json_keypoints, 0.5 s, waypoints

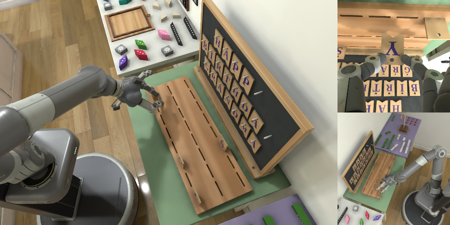R 516 264 139, 62 26 -74, -36 93 3, 30, tips 0 -28 176, 30 117 164, 0 25 178, -30 117 163. Base. Camera 630 -249 851, -7 53 -85, 100 0 -8
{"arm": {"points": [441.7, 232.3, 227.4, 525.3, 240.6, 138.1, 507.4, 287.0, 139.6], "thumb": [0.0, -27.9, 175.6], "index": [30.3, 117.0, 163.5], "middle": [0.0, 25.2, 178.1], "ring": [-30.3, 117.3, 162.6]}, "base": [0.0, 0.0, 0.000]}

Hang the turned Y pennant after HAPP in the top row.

{"arm": {"points": [552.8, 157.7, 324.5, 644.5, 173.6, 246.8, 632.6, 206.2, 247.3], "thumb": [0.0, -26.3, 175.1], "index": [30.3, 116.8, 163.7], "middle": [0.0, 22.7, 177.3], "ring": [-30.3, 116.9, 162.9]}, "base": [-0.1, 0.0, 0.000]}
